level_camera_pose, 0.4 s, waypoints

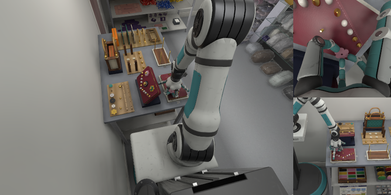R 175 773 492, 0 100 0, -29 0 -96, 30, tips 0 -23 133, 111 -36 131, 14 19 132, -13 19 132, -108 -35 134. Base. Head -12 60. Camera 825, 0 87 50, 100 0 0
R544693373500600500471500404030t500500500i500500500m500500500r500500500l500500500 B500500500 E500500

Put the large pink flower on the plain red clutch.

R544694373500600500471500404029t500501499m499499499r500499499l497499498
